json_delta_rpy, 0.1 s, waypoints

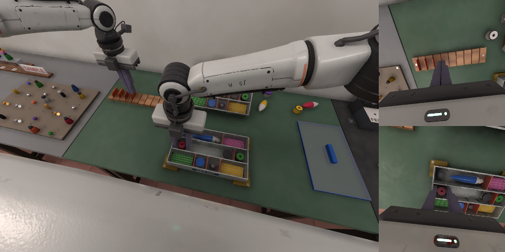R 355 89 28, 0 0 -100, 0 -100 0, 32. L 531 343 55, 0 0 -100, 0 -100 0, 0. Base. Camera 139 16 484, 53 12 -84, 22 -98 0

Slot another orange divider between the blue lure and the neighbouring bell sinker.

{"right": {"position": {"x": -0.2, "y": 0.1, "z": 13.7}, "rotation": {"roll": 0.0, "pitch": 0.1, "yaw": 0.0}}, "left": {"position": {"x": -2.7, "y": -6.9, "z": 13.8}, "rotation": {"roll": 0.2, "pitch": 0.3, "yaw": -0.3}}}
